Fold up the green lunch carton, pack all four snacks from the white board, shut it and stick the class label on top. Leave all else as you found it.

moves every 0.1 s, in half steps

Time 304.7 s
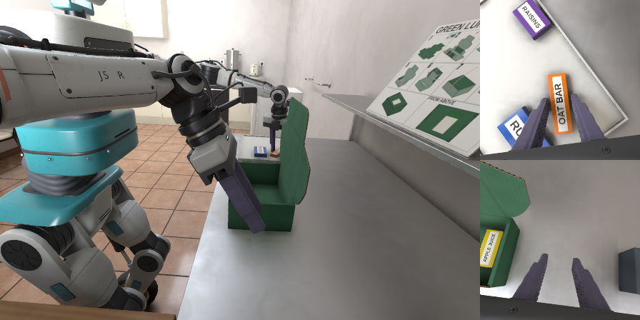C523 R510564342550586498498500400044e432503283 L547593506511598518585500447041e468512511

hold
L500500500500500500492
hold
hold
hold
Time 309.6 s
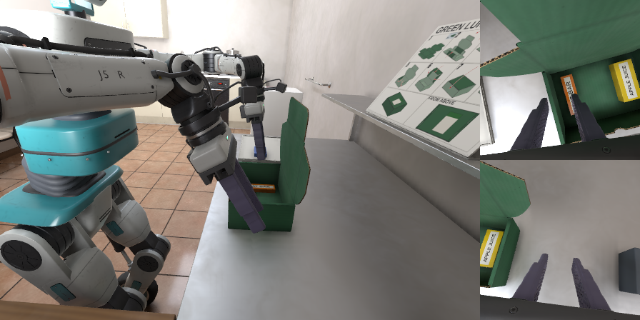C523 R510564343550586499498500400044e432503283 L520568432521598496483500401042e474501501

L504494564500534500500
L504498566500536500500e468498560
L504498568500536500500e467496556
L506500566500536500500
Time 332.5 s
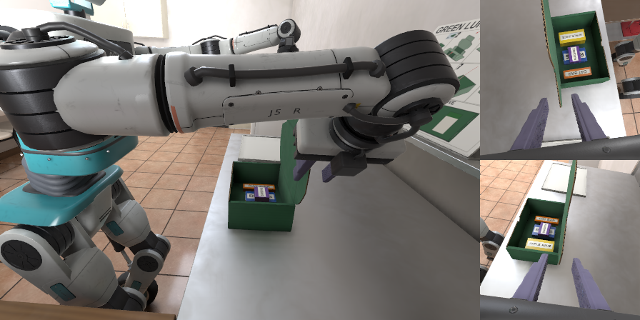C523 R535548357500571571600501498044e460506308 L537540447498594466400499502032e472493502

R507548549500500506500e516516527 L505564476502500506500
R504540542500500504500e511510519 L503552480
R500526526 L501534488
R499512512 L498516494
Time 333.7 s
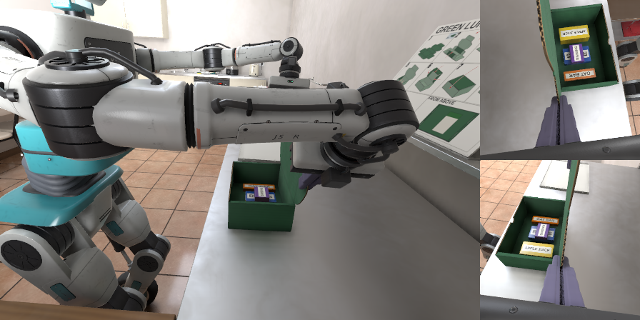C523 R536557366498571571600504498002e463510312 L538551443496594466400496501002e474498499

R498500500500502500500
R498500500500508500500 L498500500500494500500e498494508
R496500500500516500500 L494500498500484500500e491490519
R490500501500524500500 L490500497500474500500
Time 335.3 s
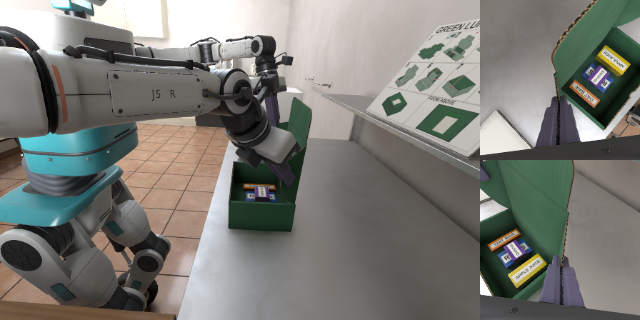C523 R528557370551573546565502424002e440503287 L531551439522595477433497426002e468493511

R493502512498536502500e517490511 L493500490502464500500
R493500512498536502500e525492518 L495500490502464500500
R495500512498536502500e533494526 L495500490502464500500
R495502512500534502500e534498528 L493500490502464500500e507486480
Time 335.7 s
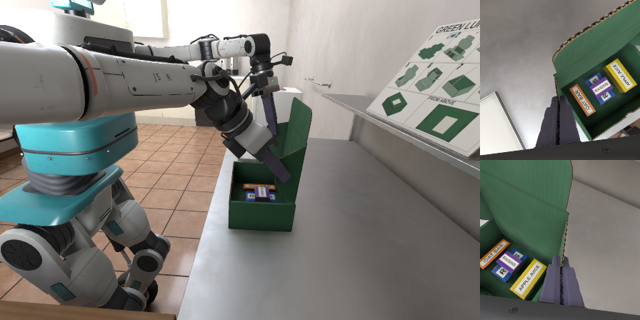C523 R527557372562573529541502409002e445502291 L529551437527595485456499410002e469490509

R495502512500534500500 L492500492500464498500e507484480
R493502512500536498500 L495502490500464496500e507486480
R493504512500536496500 L495502490500464496500
R495504512500534496500 L493502490500466496500
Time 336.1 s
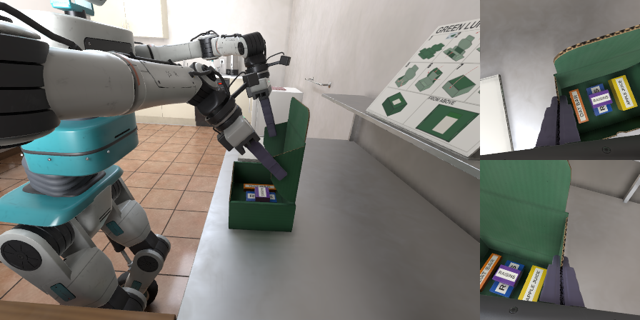C523 R525557376570571508511500401002e453503299 L528551434533594495485500401002e470487504

R493504512500532494500 L490502491500466494500
R489508509501526488500 L486506493499474486500
R486512505499516480500 L482510497499484478500
R482514501500508472500e506526508 L476514501500492472500
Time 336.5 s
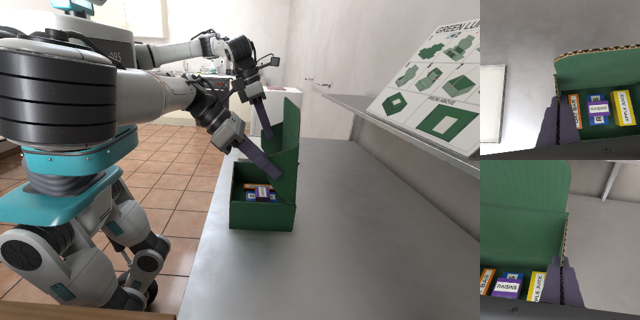C523 R523558378578563494492501400002e460507308 L525553433544590501504499400002e471486503

R480518499500502468500e500532504 L474518502500496468500
R480520497498500466500e498540502 L474520502502500466500
R482520497498498466500e498544508 L474522504502502466500
R484522497498498468500 L476524505502502466500
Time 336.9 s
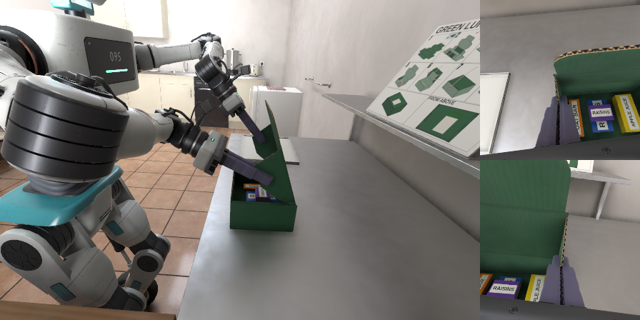C523 R519562378592540495494502400002e459515308 L519557433566575501503498400002e470489505

R484522497498500468500 L478524503502500468500e513522485
R486518497498500474500 L482520503502500474500e513520481
R490512497499500482500 L488514501501500482500e509518484
R496508500 L494508502
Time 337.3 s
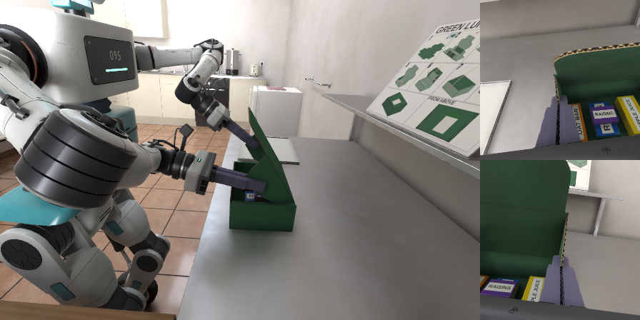C523 R516566377598520497496502400002e459523311 L515561433580560500501498400002e472493502

R500502500500502498500 L498502502500498498500
hold
hold
L500500500500498500524
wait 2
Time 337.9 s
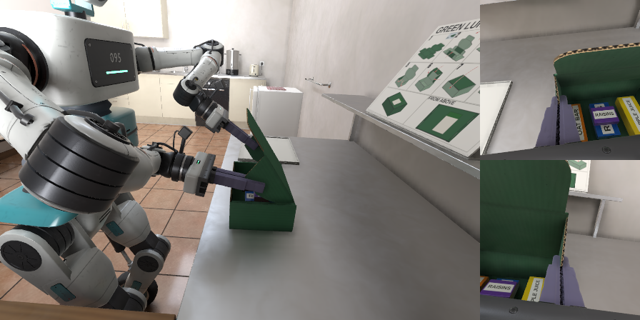C523 R516566378598519496496502400002e459524311 L515561433581559500502498400002e472494502

hold
L500500500500500500500
hold
L500500500500500500503
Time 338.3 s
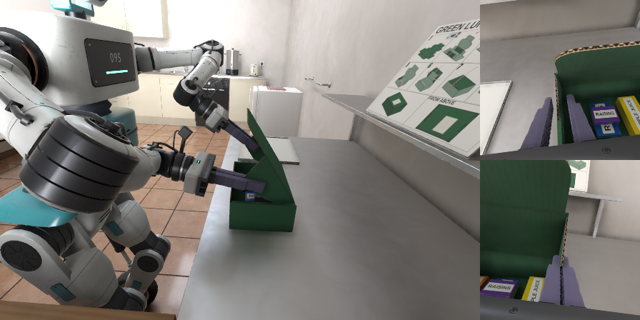C523 R516566377598520496496502400002e459524311 L515561433581559500502498400029e472494502

L494494500500500506500
L484488499499500512503
L474478502501500520500
L467474508502502526503
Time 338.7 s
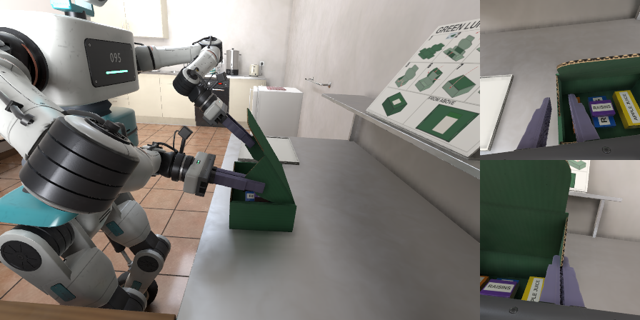C523 R516566377598520496496502400002e459524311 L511557434573568500502499400035e471491504

L469476520502508530500
L476482531502512532500
L486484539502516532500e452476565
L496482542504520528500
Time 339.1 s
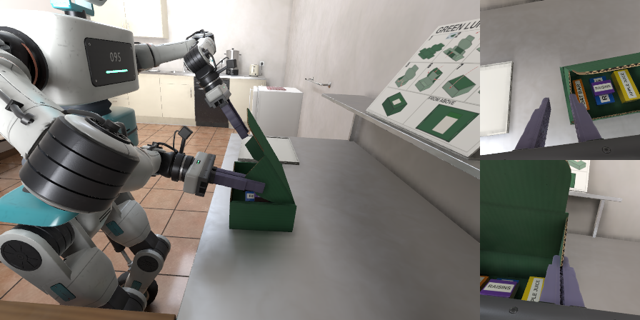C523 R516566378598520496496502400002e459524311 L506553441555583495491500400035e463485516

L504470540507524522500
L512460539507528516500
L518452535509530513500
L522448529512532509500
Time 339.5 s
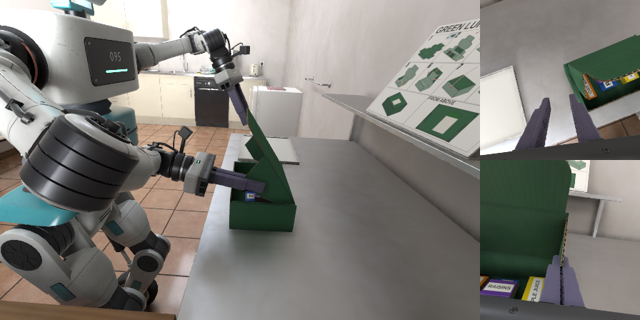C523 R516566378598519496495502400002e459524311 L509544449543590490470504405035e454483526

L529446514512534509500
L534450498512534509504
L537454482512534509500
L538458474512534507510
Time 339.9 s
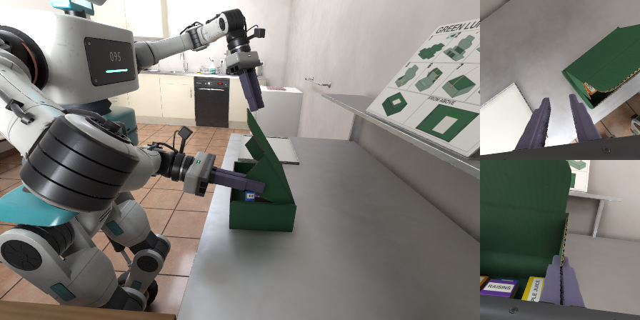C523 R516566378598519496495502400002e459524311 L516533448534593487446508416035e455479523

L532468468510532507500e531478452
L522480463510532509508e531480450
L514488459512534507500
L511496457512534507506
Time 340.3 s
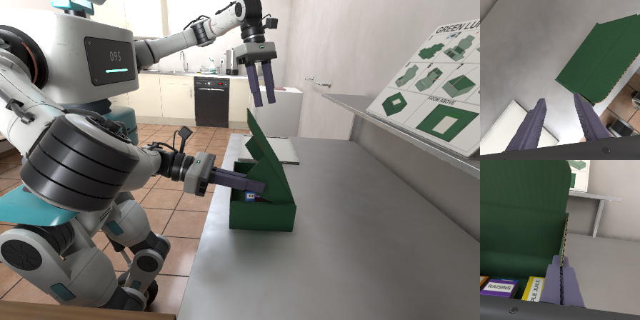C523 R516566378598519496495502400002e459524311 L521529439525596487426510434057e463475511

L509500456510532509500
L506498458510532509505
L506498458510532507500
L509500456510532507505
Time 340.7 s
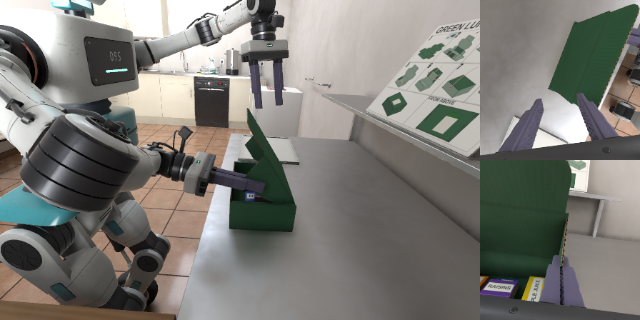C523 R516566378598519496495502400002e459524311 L522528430515598489411509455067e469475499

L509500456510534509500
L507500456510534509500
L501504452510532507500
L497508446510532507500e510498424
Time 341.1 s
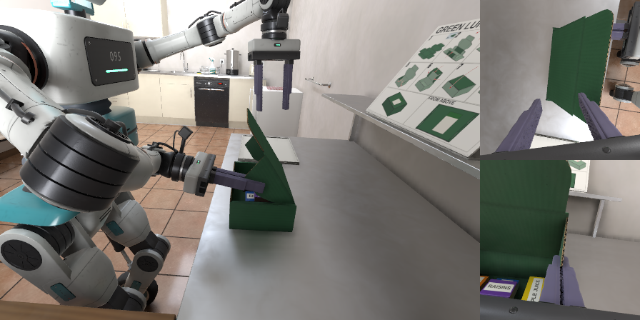C523 R516566378598519496495502400002e459524311 L523529419506600494402505480067e473476484

L493512444510532507500
L493514448510528507500
L492512459506520504500
L492510471504514502500
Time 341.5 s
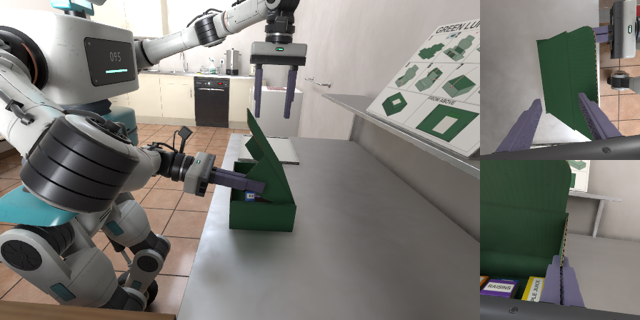C523 R516566378598519496496502400002e459524311 L521531409501600499400501499067e475477468

L485514487
L474522496
L466538502
L464556502e506516534
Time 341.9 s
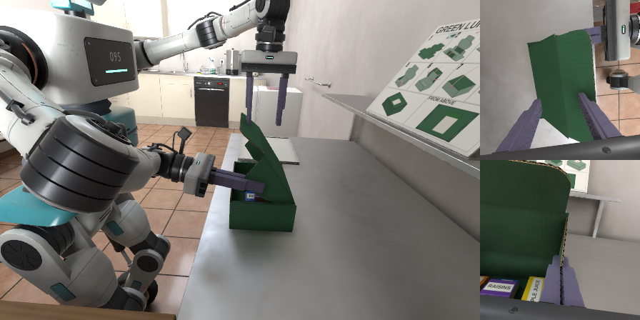C523 R516566377598518496496502400002e459524312 L515537408501600500400501501067e475478471

L480574501e507524522
L500578502
L512562501
L510542501
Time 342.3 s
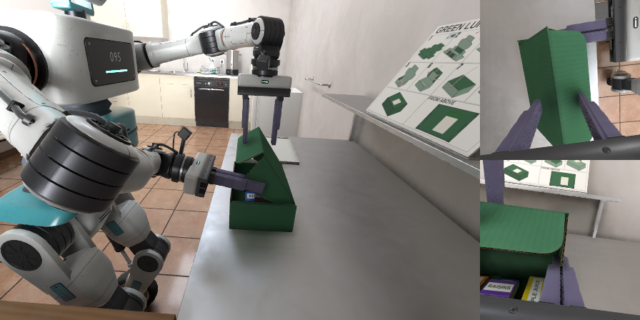C523 R516566377598519496495502400002e459524312 L514550408500600500400500501067e477484473

L498518502
R500500500500500502522 L488502501
L490498501
hold
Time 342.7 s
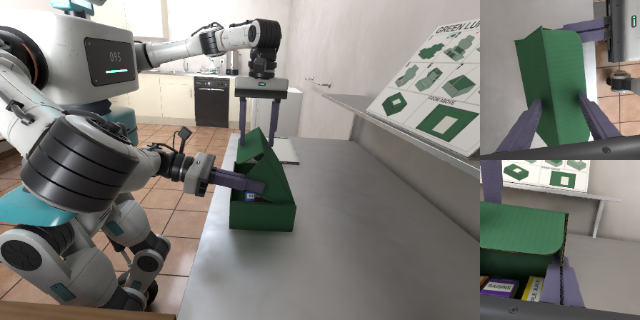C523 R516566377598519496496502400002e459524311 L513551408500600500400500501067e477484474

hold
R500500500
hold
R498502500
R484504501
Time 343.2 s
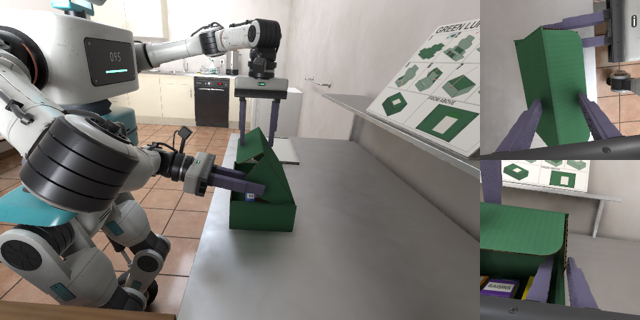C523 R516566377598519496495502400024e459524311 L512551408500600500400500501067e477484474

R466506500500500500492
R452508499500500502500e484530493
R446510497500500508484e481528487
R463508488501498518500
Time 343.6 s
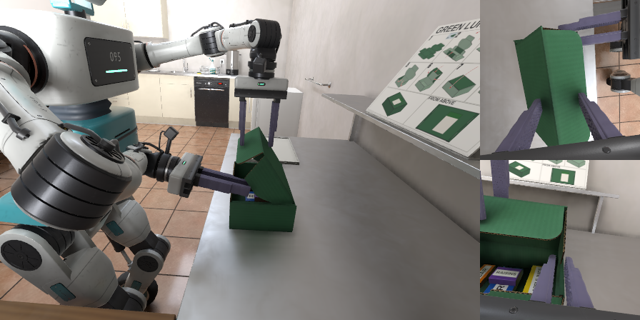C523 R506568377597522496496501400007e456529310 L512551408500600500400500501067e477484474

R485506481500496526493
R499506480498496530500
R505508482498498530500
R511516489499498522500
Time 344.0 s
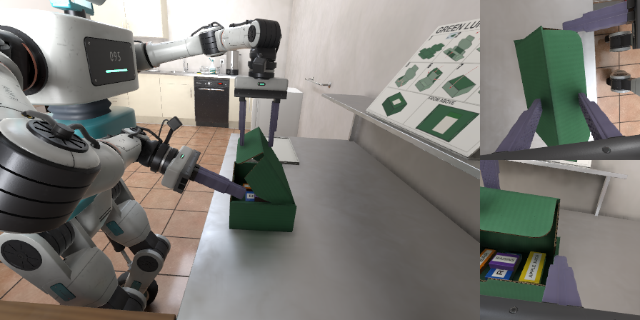C523 R504569374592540498498500400000e452522302 L512551408500600500400500501067e477484474

R516524497499498510500 L502504500
R512522499500500504500 L502510500
R504516500e504500504 L504520500
R500508502 L506532500
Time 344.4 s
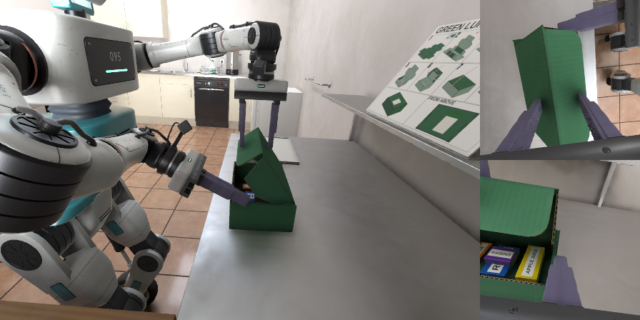C523 R507573373588547498498500400000e452522301 L512552408500600500400500501067e477485474

L506542500500500498500
L500546500500500492500
L496544500501500486500e499504516
L494540502499500478500
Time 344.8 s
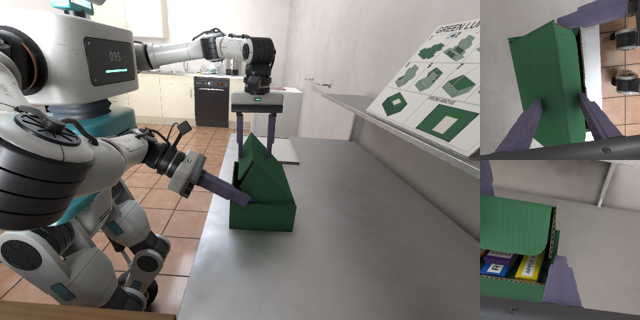C523 R507573373588547498498500400000e452522302 L512560408503600500400503501067e478488476

L492538502500498472497
L488538501500498474496
L486536501499500480508
L488532501
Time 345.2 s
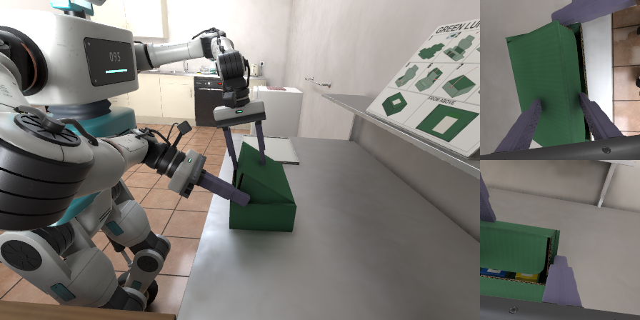C523 R507573373588547498498500400000e452522302 L509567408525597500403525501066e477487480

L490526501
L494516500500500506500
hold
hold
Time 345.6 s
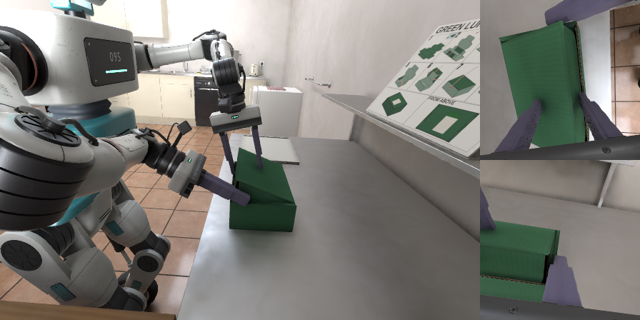C523 R507573373588547498498500400000e452522302 L507570408525597500403525501068e477488480

hold
hold
L496504500500500504512
L490504499500500508520
R500504500 L482506501499500510500
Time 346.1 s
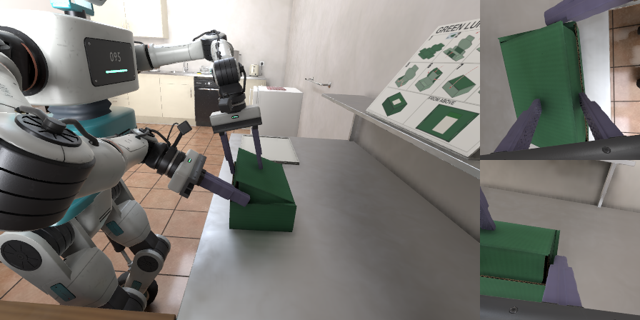C523 R507573373588547498498500400000e452522302 L507570408523597500403523501068e477488481

L478508501499500510500
L482520501502500508500
L484532499e502510494
L486538499500500504500e502510496
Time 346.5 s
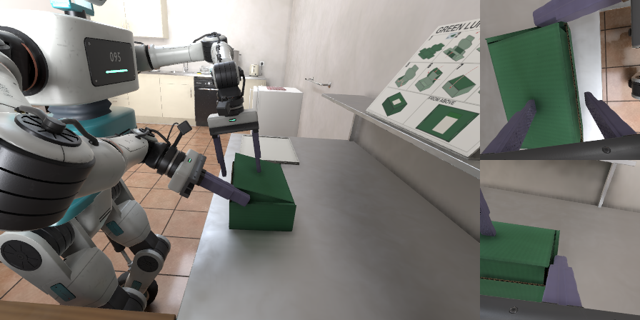C523 R507573373588547499498500400000e452522302 L503574408519598500402519501089e478490480

L490536499e502514498
L496530500e502514498
L498522500e502512498
L498512500e502510498
